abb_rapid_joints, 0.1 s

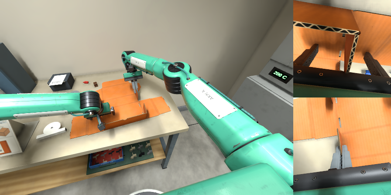R joints 89 -1 -107 26 -65 110 -158, 704 -86 46, -51 -5 -86, -9 100 0, 2. L joints 95 35 -110 116 -119 72 -88, 576 123 18, 42 2 -91, -6 100 0, 109. Torso joints 482. Base. Camera 134 -19 528, 71 -17 -69, -23 -97 0
T_ROB_R: MoveAbsJ [88.7,-1.3,-106.6,25.9,-64.5,110.1,-157.7], vmax, fine, tool0;
T_ROB_R: g_MoveTo 2.3;
T_ROB_L: MoveAbsJ [95.5,34.8,-109.8,115.7,-119.4,72.1,-88.1], vmax, fine, tool0;
T_ROB_L: g_MoveTo 109.3;
Set_torso [481.8];
Set_base [0.0,0.0,0.0];

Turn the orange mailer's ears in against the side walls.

T_ROB_R: MoveAbsJ [90.6,3.0,-106.1,35.5,-65.0,105.4,-153.1], vmax, fine, tool0;
T_ROB_R: g_MoveTo 0.0;
T_ROB_L: MoveAbsJ [94.2,34.5,-111.4,116.5,-123.6,71.8,-86.2], vmax, fine, tool0;
T_ROB_L: g_MoveTo 109.5;
Set_torso [480.6];
